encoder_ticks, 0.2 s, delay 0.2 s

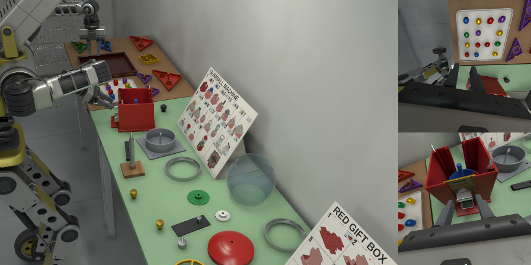R joints 91 -24 -116 91 -131 102 133, 391 118 101, 80 -19 -58, -22 -97 1, 50. L joints 124 75 -110 110 -78 99 -71, 379 363 239, 0 0 -100, 97 -26 0, 26. Torso joints 400. Base. Camera 88 -1518 1024, 34 77 -54, 92 -38 5
3078,1780,733,3087,555,3205,3563,50,3454,2904,794,3296,1161,3170,1240,26,400,0,0,2048

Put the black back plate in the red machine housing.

3075,1780,738,3089,553,3212,3561,50,3454,2904,794,3296,1161,3171,1240,26,400,0,0,2048
